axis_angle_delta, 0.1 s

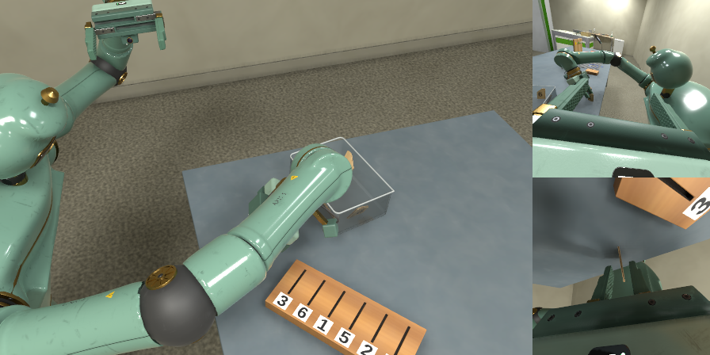R 585 -94 47, -57 9 -81, -16 -99 1, 28. L 430 194 287, 4 -100 -7, -100 -4 -3, 110. Camera 526 -594 716, 13 69 -71, 98 -19 0

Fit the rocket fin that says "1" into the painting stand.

right position: -0.1 -0.1 0.1; rotation: 0.00 0.01 -1.00 5.5
left position: 0.0 0.0 0.0
